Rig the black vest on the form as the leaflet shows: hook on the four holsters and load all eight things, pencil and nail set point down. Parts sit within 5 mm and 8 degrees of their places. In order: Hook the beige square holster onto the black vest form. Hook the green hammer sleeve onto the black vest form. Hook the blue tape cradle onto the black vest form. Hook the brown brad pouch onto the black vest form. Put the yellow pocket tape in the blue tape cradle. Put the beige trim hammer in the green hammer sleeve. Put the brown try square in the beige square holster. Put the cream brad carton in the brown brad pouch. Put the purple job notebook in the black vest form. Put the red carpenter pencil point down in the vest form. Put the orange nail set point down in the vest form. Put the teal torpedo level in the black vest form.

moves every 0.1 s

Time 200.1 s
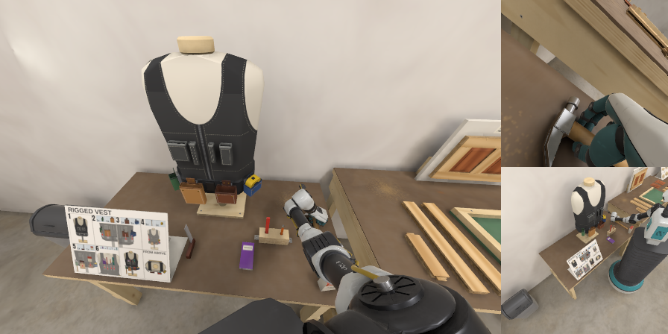C540 R586697375500600500600500493019t516531624i524566625m507566625r490540563l479539557e551621301 E475539

R500481499t502526490r500500497l501501498
R499476499r500500497l500500498
R499476499
R500483499r500501497l500500498
hold
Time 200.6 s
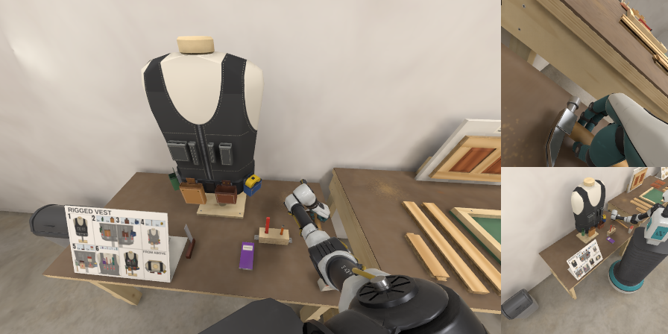C540 R586689375501600500600500493019t515531624i524566625m506566625r490540559l479539553e556623297 E475539

hold
Rr499501499l500501499
hold
R498495501501498501500
R495491504502494502500r500501499l500501499
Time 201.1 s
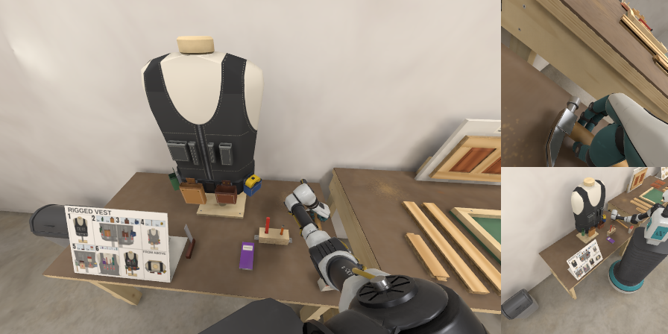C540 R586689375500600500600500494019t515531624i524566625m506566625r490541557l478541552e556623297 E475539

R494486506503490504500
R492482508505487505500
R490479510506485506500
R489478511507484506500
R489478511508483507500
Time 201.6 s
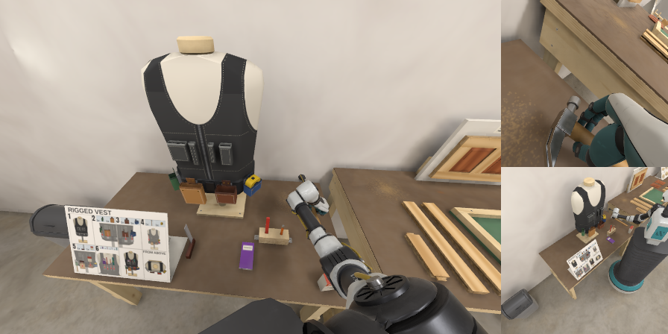C540 R581681381490599508598509518019t515531624i524566625m506566625r490542556l478541551e564624291 E475539

R489478510508483507500
R489477510508483506500
R489477510509483506500
R489478509509483506500
R489479508509484506500
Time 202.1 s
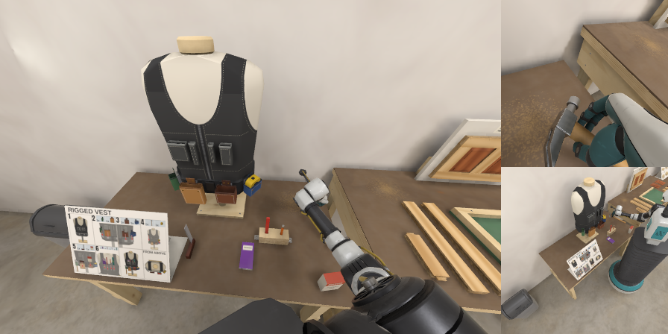C540 R575671387474595518586514549019t515531624i524566625m506566625r490542556l478541551e576622285 E475539

R490478508509484506500t504525490m499486493r500501499
R491478508509484506500
R491478508510484506500
R491479507510484507500
R492480506511484506500
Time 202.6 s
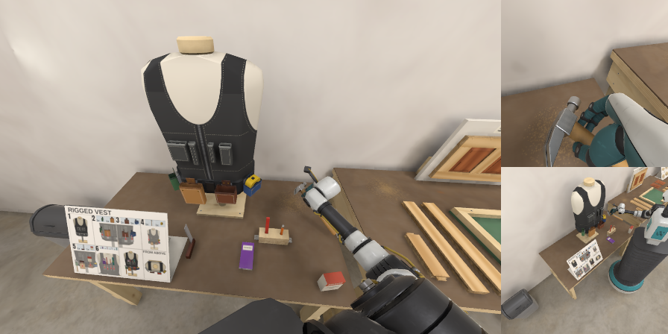C540 R569661392458588523567512573019t515531624i523566625m505566625r490543556l478542551e588615282 E475539

R493480505512485506500
R493480504512485506500
R494481503512486507500
R495482503513487507500
R495482502514488507500
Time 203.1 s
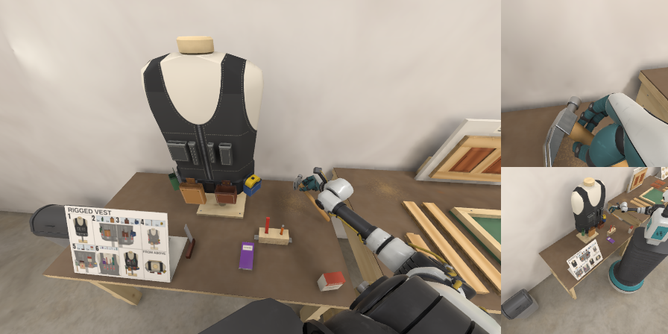C540 R565652395441576528544501590019t515531624i523566625m505565625r490543556l478542551e599606279 E475539

R495482500515490508500
R495483498515491508500
R495483497516493508500
R495482496517494508500
R495482494517496507500
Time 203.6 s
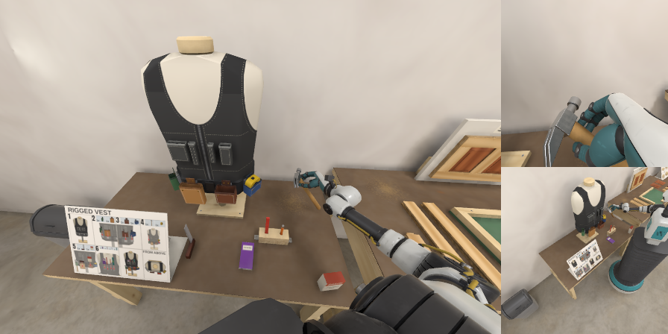C540 R562643395427557536531480593019t515531624i523566625m505565624r490543556l478542551e603602277 E475539

R496481493518499507500
R495482490517500506500
R494483490516501505500
R494485490514502504500t503526490i498486495m500488495
R495485490514504503500
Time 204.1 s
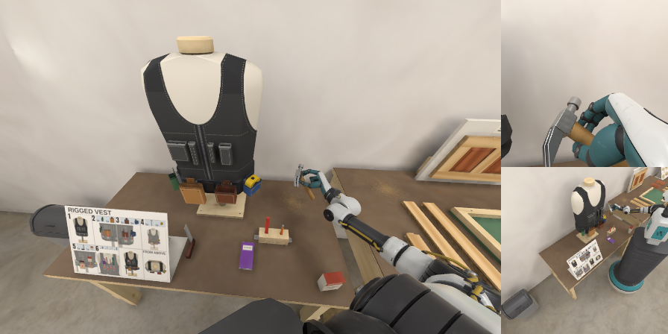C540 R560636392422537550534457584019t515531624i523565625m505565624r490543556l478542551e604603274 E475539

R495482488516505502500
R494480487517507502500
R494479486517509501500
R494479486516511501500
R494479486516512501500
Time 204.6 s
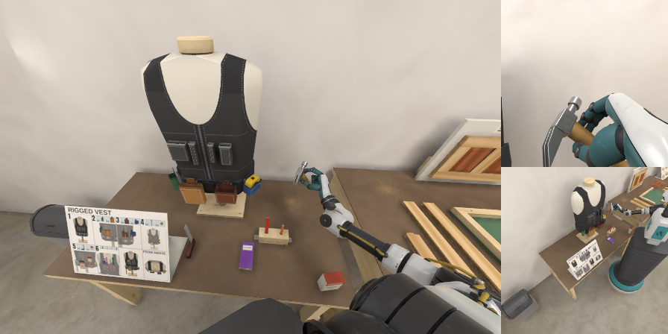C540 R558626387430517569546437562019t515531624i523565625m505565624r490543556l478542551e604604270 E475539

R494480486515513500500
R494479486514514500500
R495479486512515500500
R495478486511516500500
R495478486510517500500
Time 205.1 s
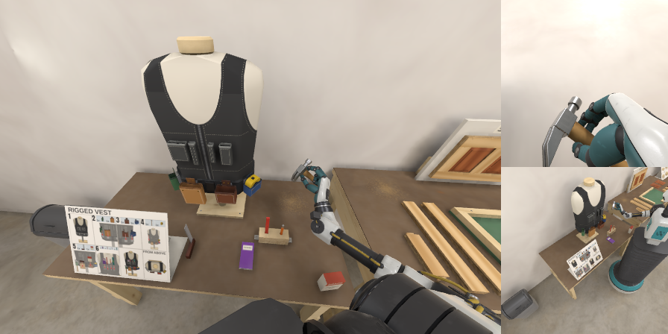C540 R557616380451498587559426532019t516530624i523565625m505564624r490543556l478542551e601610265 E475539

R495478485510517500500
R495478485509518501500
R495477485508518501500t501526490
R495477485507518502500
R495477485506518503500
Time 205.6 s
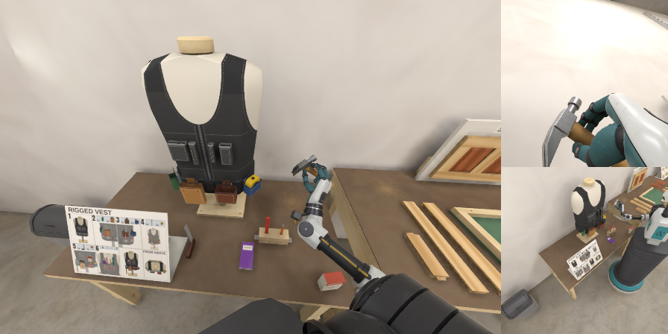C540 R557604373482484597566425500019t515530624i523565625m505564624r490543556l478542551e592619261 E475539

R496476485505519503500
R496474484505519503500
R497474484505519504500
R497474484504518505500
R497474484504518505500
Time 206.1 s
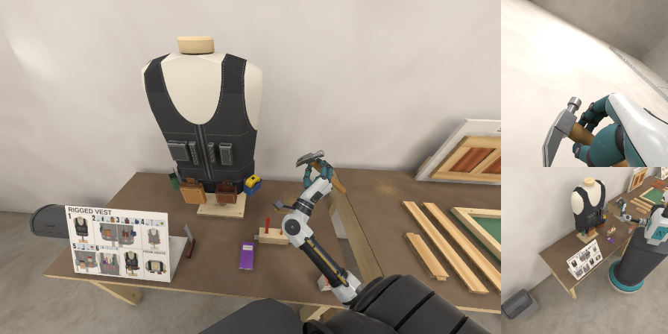C540 R557592365517476596566431471019t515530624i523565625m505564624r490543556l478542551e576630259 E475539

R497473484504518506500
R498472484503518506500
R498471484503518507500
R498472483503518507500
R498471483503518507500
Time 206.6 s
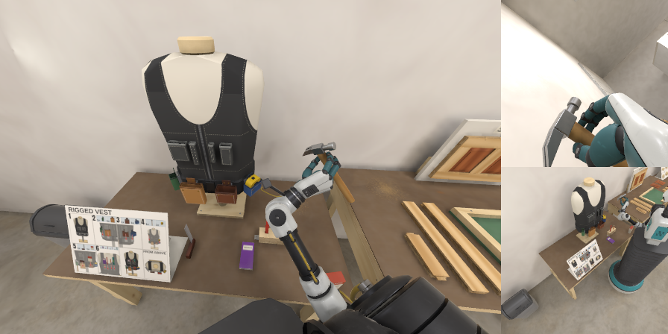C540 R559578356550476583560441447019t515530624i523565625m505564624r490543556l478542551e554637263 E475539

R499470482503518508500
R499470482504518508500
R499469482504517508500
R498469482503517508500
R499469482503517509500
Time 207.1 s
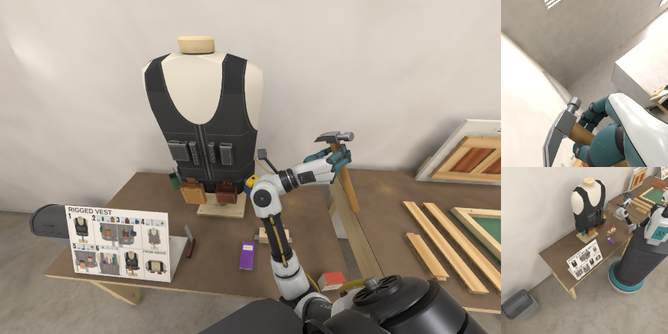C540 R560564346577482561548453426019t514530624i523565625m505564624r490543556l478542551e532635274 E475539

R499471483504515508500
R499474484504514507500
R499478486503511506500
R499483490502508504500
R499491494501504502500
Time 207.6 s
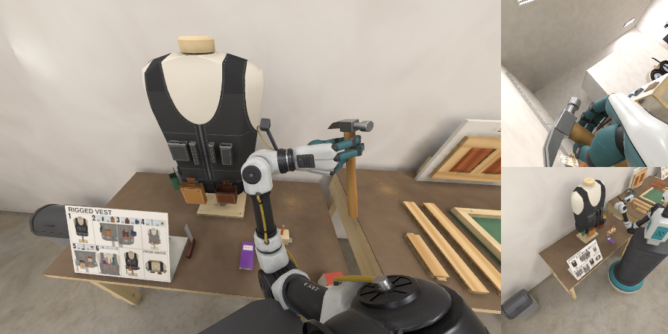C540 R560552338590490542535462415019t514530624i523565625m505564624r490543556l478542551e520628286 E475539

hold
hold
hold
hold
hold
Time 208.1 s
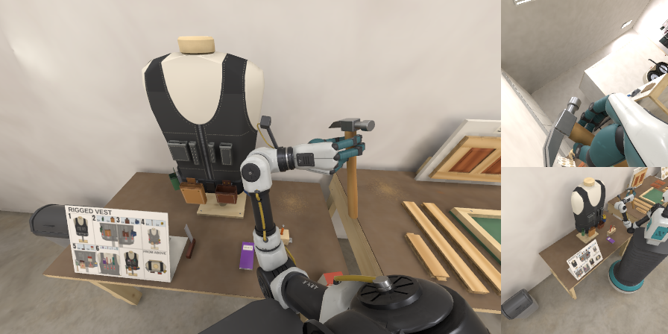C540 R560552338591491541535462414019t514530624i523565625m505564624r490543556l478542551e520628287 E475539

R499498498
hold
hold
B500501500
B502505499
B504511497
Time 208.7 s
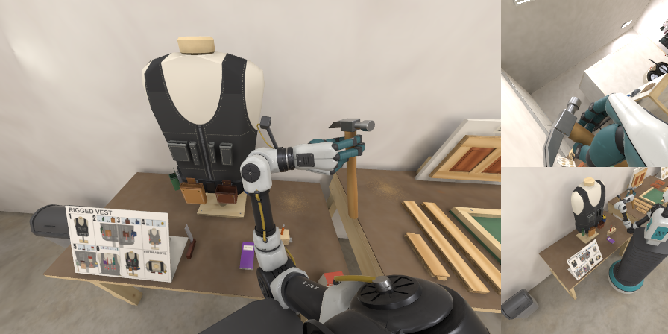C540 R560552338591491541535462414019t514530624i523565625m505564624r490543556l478542551e519628287 E475539

B506517496
B508523495
B510529494
B512534493
B514538492
